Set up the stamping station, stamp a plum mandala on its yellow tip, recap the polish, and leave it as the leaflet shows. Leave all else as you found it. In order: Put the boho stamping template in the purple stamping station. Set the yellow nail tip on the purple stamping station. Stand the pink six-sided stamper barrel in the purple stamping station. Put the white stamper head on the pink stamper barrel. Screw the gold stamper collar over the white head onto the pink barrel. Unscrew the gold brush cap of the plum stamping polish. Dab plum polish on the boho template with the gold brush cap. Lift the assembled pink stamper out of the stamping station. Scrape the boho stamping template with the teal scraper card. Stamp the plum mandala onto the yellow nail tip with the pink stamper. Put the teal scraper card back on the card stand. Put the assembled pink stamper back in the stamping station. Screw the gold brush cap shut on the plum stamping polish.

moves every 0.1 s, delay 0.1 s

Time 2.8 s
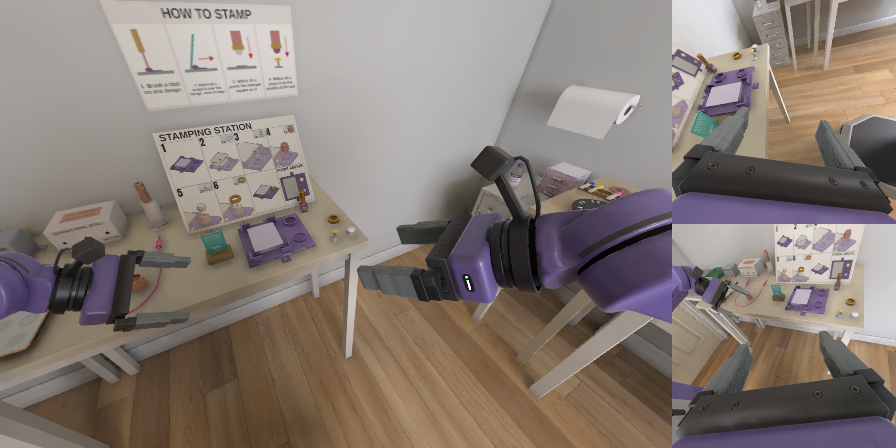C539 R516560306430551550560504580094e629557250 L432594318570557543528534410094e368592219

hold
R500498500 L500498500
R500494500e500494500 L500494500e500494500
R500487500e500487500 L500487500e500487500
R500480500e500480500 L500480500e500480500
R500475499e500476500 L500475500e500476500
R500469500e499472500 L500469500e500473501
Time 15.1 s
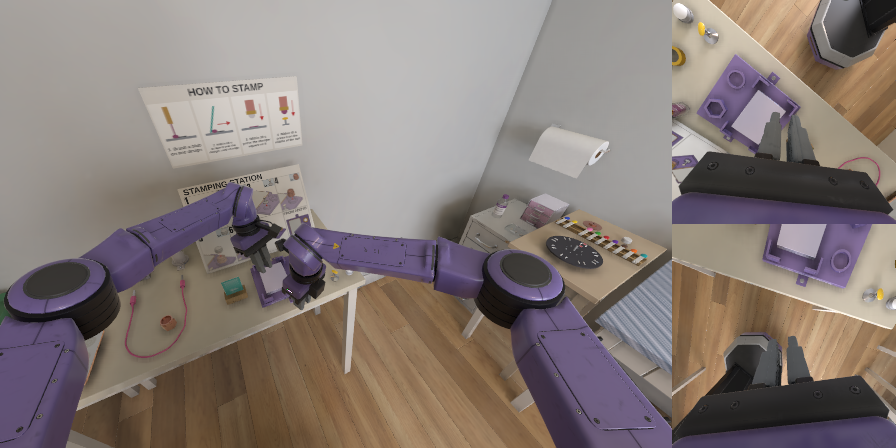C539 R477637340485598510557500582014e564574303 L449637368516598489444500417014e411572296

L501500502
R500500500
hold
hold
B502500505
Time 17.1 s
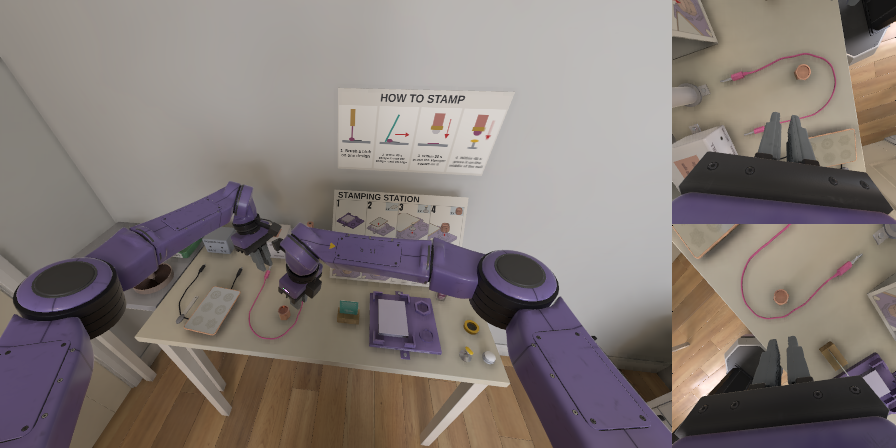C539 R476637340484598511557500582014e565574299 L448637369516598489443500418014e415572297

B535503575
B532503569
R501499499 L501499499 B528502562
R501499499 L501499499 B525502553
B521502545
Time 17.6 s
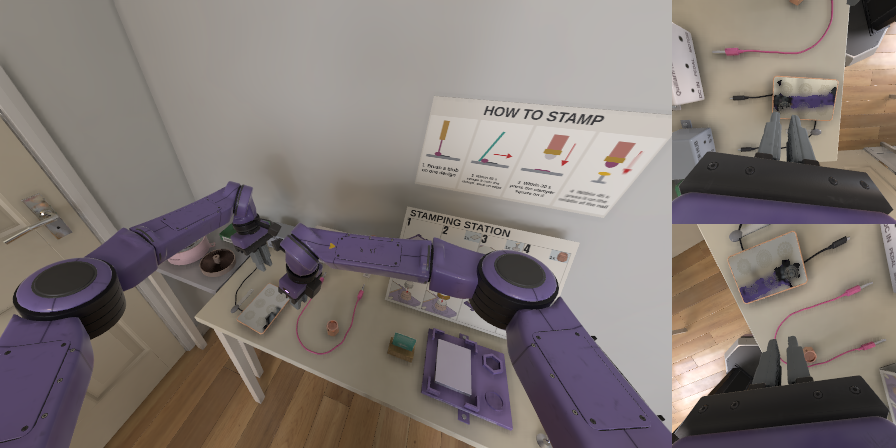C539 R476637340484598511557500582014e564574300 L448637369516598489443500418014e414572296

L502499500 B517501537
R501500500 B513501526
B508501517
R503499499 L502499499
R502499499 L502499499
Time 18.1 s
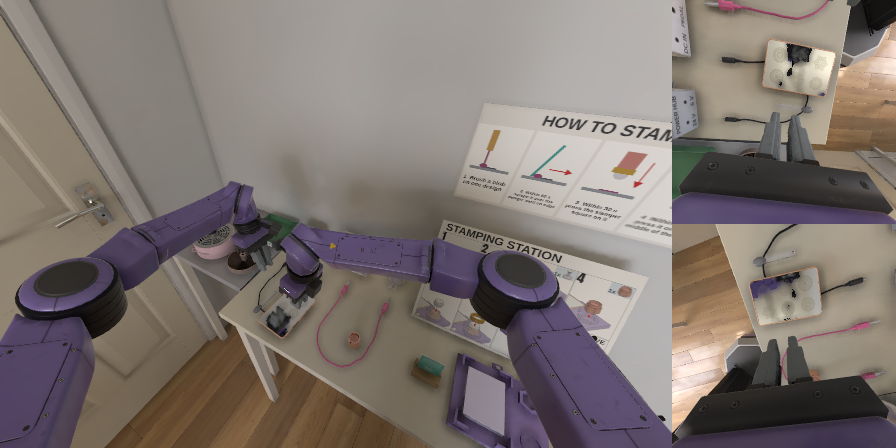C539 R476637340484598511557500582014e563574302 L449637369516598489443500418014e413572296

hold
hold
hold
hold
hold
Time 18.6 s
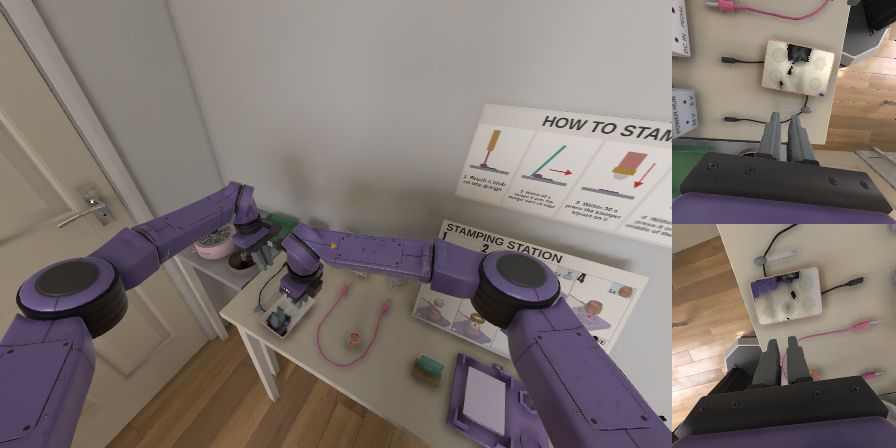C539 R476637340484598511557500582014e563574303 L449637369516598489443500418014e413572297

hold
R502505499 L503505500 B500500500
R504513499 L504512500
R505527500 L505527501
R504538500500501500500 L505538501500501500500
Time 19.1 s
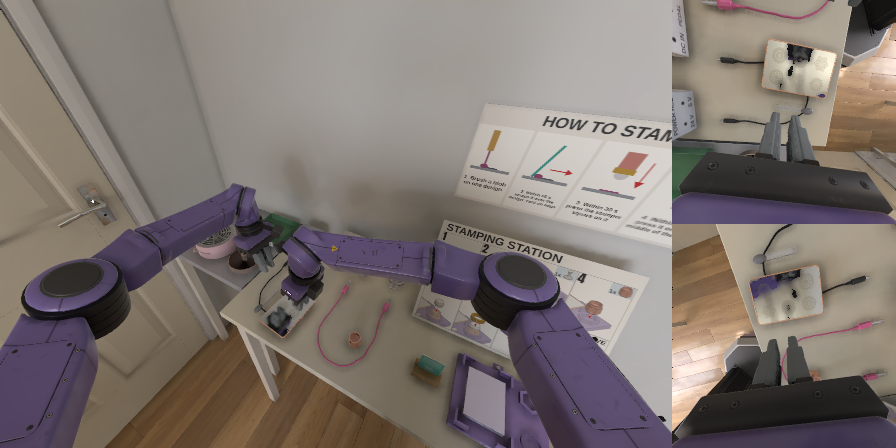C539 R477640340484598511557500582014e563575303 L450639370516598489443500418014e413573297

R503542500 L504543501
R502539500 L502540500
R501529500 L501530500
R500520499 L500520499
R500511499 L500510500
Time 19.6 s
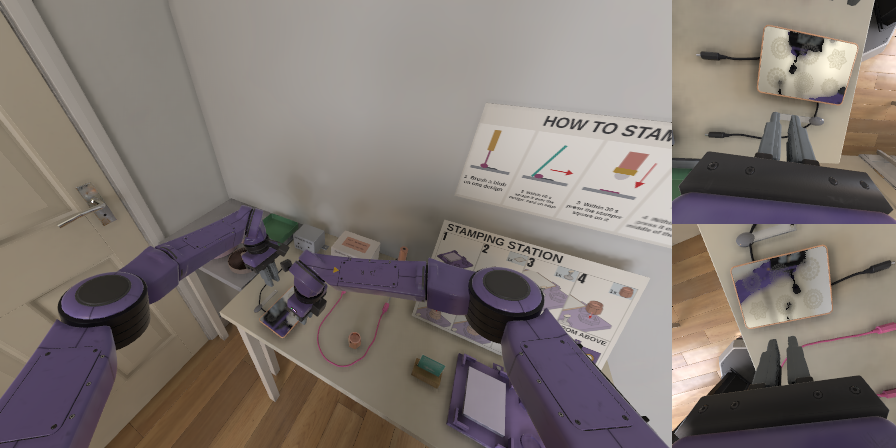C539 R478655340484598511557500582014e563583303 L451656370516598489443500418014e417582298

R500506500 L500506500
R500503500
hold
hold
L500500499
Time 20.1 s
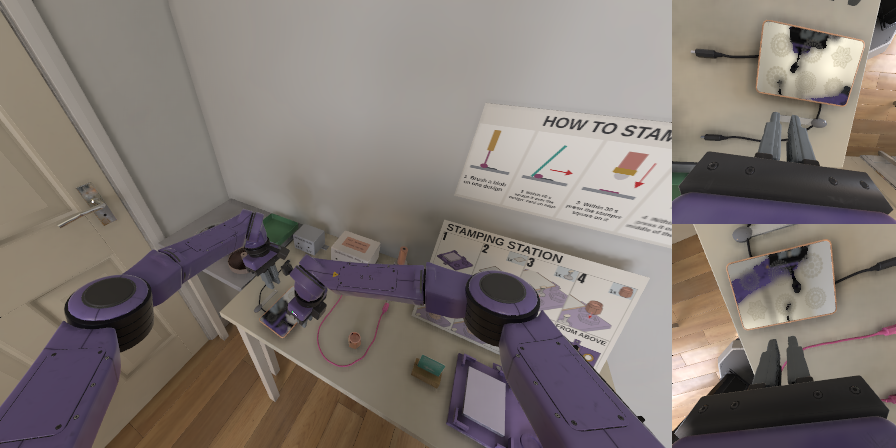C539 R478658340484598511557500582014e563585303 L451658370516598489443500418014e417584298

hold
hold
hold
R501510504 L505511500
R501520508500499500500 L509521500500499500500
R500526508 L510528498
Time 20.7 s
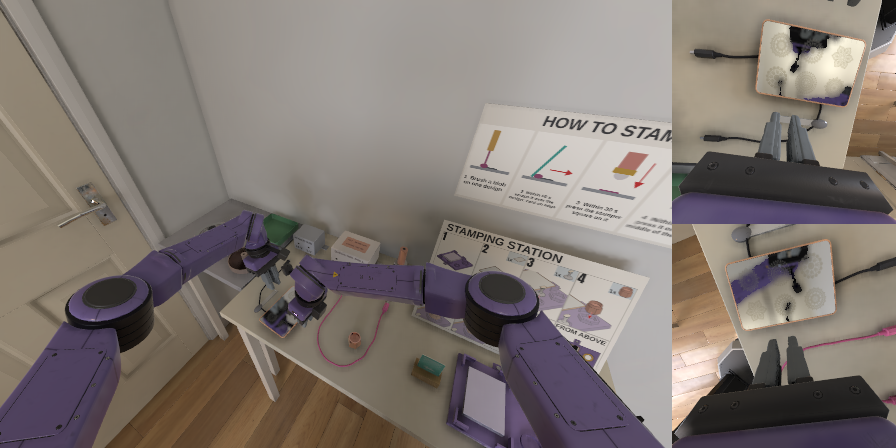C539 R478660341484598511557500582014e563586303 L452660370516598489443500418014e418584298

R498524507 L507524498
R497517503 L504517498
R496511502 L503510498
R496505502 L503505497
R496502503 L505502496
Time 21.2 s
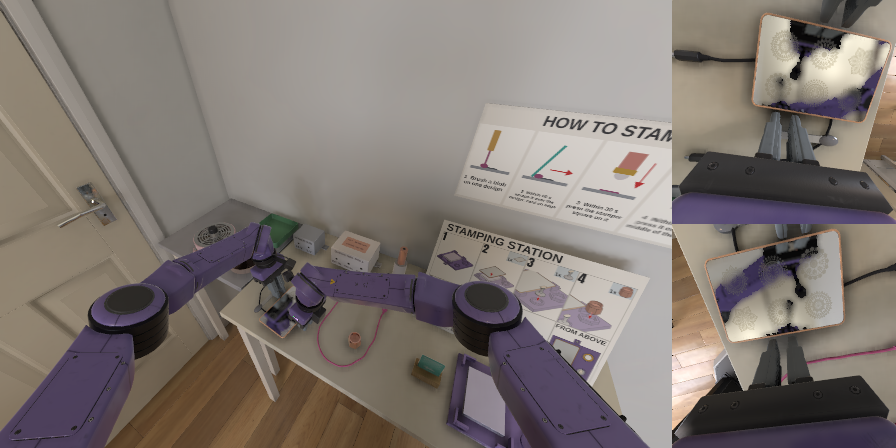C539 R477668343484598511557500582014e559591302 L454668369516598489443500418014e421589299

R495500503 L505501496
R495499503 L504500497
L503499498
R498497502 L504498498
R499493502 L504494497
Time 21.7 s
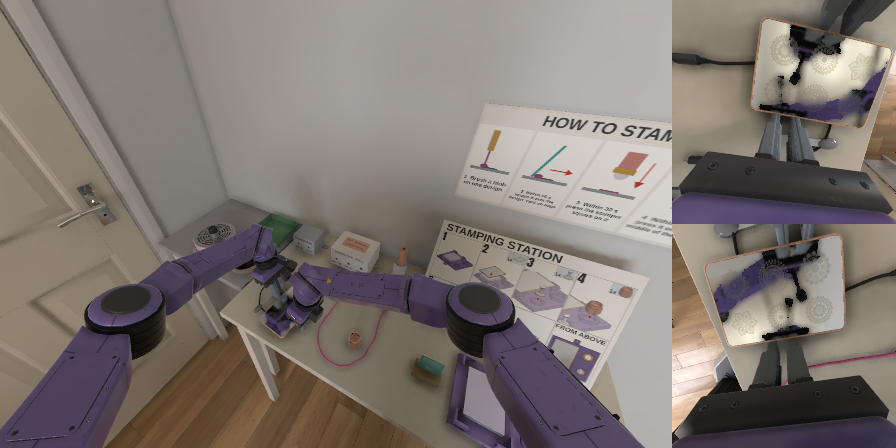C539 R476668344484598510557500582014e557591302 L455668368516598490444501417014e420589298

R499488502 L504489497
R499484502 L504485497
R498482502 L504484497
R498484502 L503486497
R498487502 L503489497
